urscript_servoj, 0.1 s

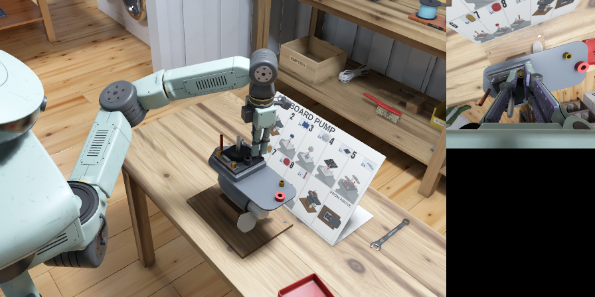R joints -49 106 76 86 74 105 -24, 758 32 261, 0 0 -100, -30 -95 0, 12. Torso joints 618. Base. Camera 112 -639 1008, 48 61 -63, 79 -61 0
servoj([-0.8512, 1.8538, 1.3191, 1.5046, 1.2933, 1.8336, -0.4172])
rq_move(229)
set_torso([0.618])
set_base([0.000, 0.000, 0.0000])

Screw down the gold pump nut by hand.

servoj([-0.8519, 1.8561, 1.3214, 1.5046, 1.2909, 1.8313, -0.4426])
rq_move(207)
set_base([0.000, 0.000, 0.0001])
